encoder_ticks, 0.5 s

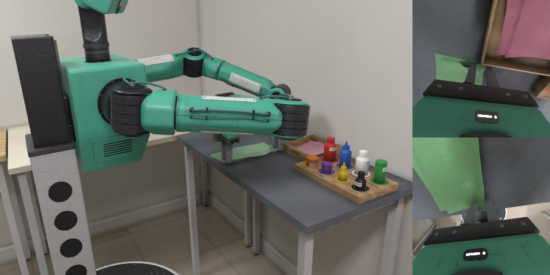R joints 84 28 -96 117 -99 85 89, 457 -53 22, 0 0 -100, 1 -100 0, 22. L joints 96 -2 -116 58 -71 72 55, 689 -56 21, -1 1 -100, 0 -100 -1, 22. Torso joints 532. Base. Camera -162 -1141 546, 42 85 -33, 89 -46 -5
2999,2367,958,3378,918,3013,3064,22,3138,2029,728,2708,1244,2868,2677,22,532,0,0,2048

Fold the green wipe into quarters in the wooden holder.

3018,2367,976,3384,944,3029,3075,22,3158,2040,738,2724,1252,2882,2685,22,533,0,0,2048
